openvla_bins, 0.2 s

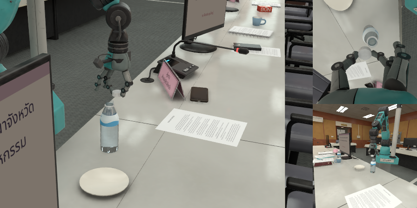R -118 -39 1217, -5 93 38, -83 -25 50, 25, tips 0 -21 121, 19 66 122, 0 19 123, -19 65 122. Camera 650, 5 -92 -39

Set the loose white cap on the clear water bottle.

114 130 132 130 123 126 24 128 128 128 128 128 128 128 128 128 128 128 128
